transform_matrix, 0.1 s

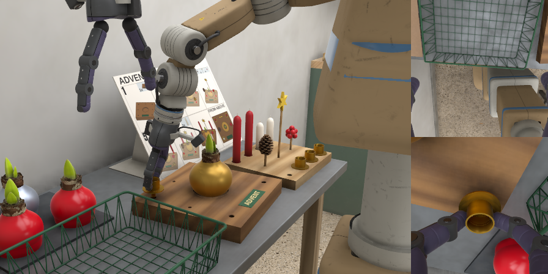R 497 -73 76, 25 7 -97, -26 97 0, 22, tips 0 -19 145, 0 19 146. L 372 173 337, 0 0 -100, 0 -100 0, 126, tips 0 75 146, 0 -74 147. Base. Camera -11 650 464, 44 -84 -31, -89 -46 0
right matrix: -0.933 -0.261 0.248 0.497 -0.252 0.965 0.069 -0.073 -0.258 0.002 -0.966 0.076; gripper: 0.022; thumb: 0.000 -0.019 0.145; index: 0.000 0.019 0.146
left matrix: 1.000 0.000 -0.002 0.372 0.000 -1.000 -0.001 0.173 -0.002 0.001 -1.000 0.337; gripper: 0.126; thumb: 0.000 0.075 0.146; index: 0.000 -0.074 0.147
base: 0.000 0.000 0.000

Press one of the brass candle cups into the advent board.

right matrix: -0.932 -0.261 0.251 0.497 -0.252 0.965 0.070 -0.073 -0.260 0.002 -0.966 0.068; gripper: 0.007; thumb: 0.000 0.001 0.136; index: 0.000 -0.011 0.131
left matrix: 1.000 0.000 -0.001 0.372 0.000 -1.000 0.000 0.173 -0.001 0.000 -1.000 0.337
